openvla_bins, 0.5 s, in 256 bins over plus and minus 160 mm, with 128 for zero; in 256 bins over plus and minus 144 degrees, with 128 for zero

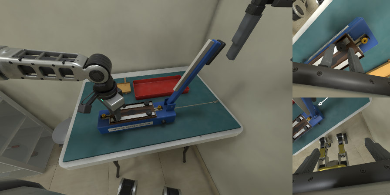R 232 -83 212, 0 68 73, 99 12 -11, 110. L -125 68 441, 0 69 73, -73 -49 47, 33. Base. Head 9 47. Camera 495, 0 -68 -73

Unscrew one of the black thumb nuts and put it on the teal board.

128 128 128 128 128 128 255 128 137 137 128 128 128 76 128 128 128 128 128
